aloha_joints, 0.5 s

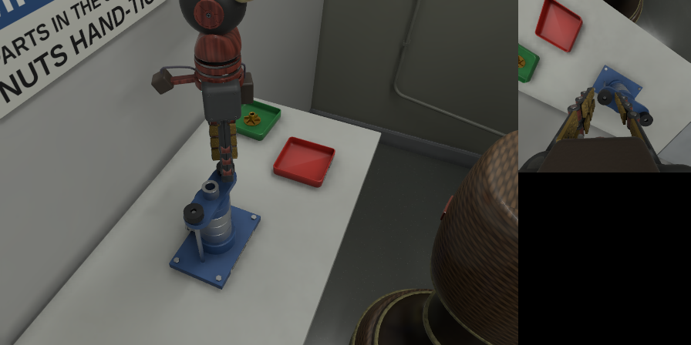R joints -32 21 20 87 0 50 168, 553 326 179, 0 0 -100, -69 73 0, 43. Torso joints 261. Camera 229 692 670, 39 -56 -73, -82 -57 0
[-0.555, 0.375, 0.356, 1.524, 0.003, 0.877, 2.940, 0.33, 0.261]

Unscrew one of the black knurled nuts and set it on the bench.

[-0.556, 0.380, 0.363, 1.525, 0.003, 0.863, 2.932, 0.33, 0.261]
